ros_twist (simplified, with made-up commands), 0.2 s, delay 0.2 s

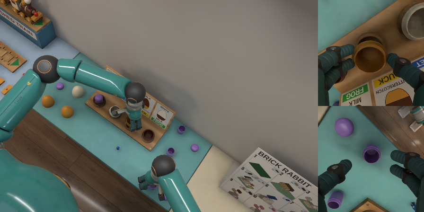R 374 -265 70, 0 0 -100, -73 69 0, 55, tips 0 -37 146, 12 36 146, -12 35 146. L 523 -41 65, 0 0 -100, 56 83 0, 45, tips 0 31 146, 12 -31 147, -12 -31 147. Base. Camera 102 -298 1216, 42 16 -89, 58 -80 13

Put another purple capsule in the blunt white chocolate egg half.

right_twist: {linear: {x: 0.001, y: 0.002, z: -0.049}, angular: {x: 0.04, y: 0.02, z: 0.00}}
right_gripper: {position: 0.042}
right_thumb: {thumb_x: 0.000, thumb_y: 0.013, thumb_z: 0.000}
right_index: {index_x: 0.000, index_y: -0.007, index_z: 0.000}
right_middle: {middle_x: 0.000, middle_y: -0.007, middle_z: 0.000}
left_twist: {linear: {x: 0.001, y: 0.002, z: -0.037}, angular: {x: 0.00, y: 0.00, z: 0.00}}
left_gripper: {position: 0.030}
left_thumb: {thumb_x: 0.000, thumb_y: 0.000, thumb_z: 0.000}
left_index: {index_x: 0.000, index_y: 0.000, index_z: 0.000}
left_middle: {middle_x: 0.000, middle_y: 0.000, middle_z: 0.000}
cmd_vel: {linear: {x: 0.000, y: 0.000}, angular: {z: 0.00}}
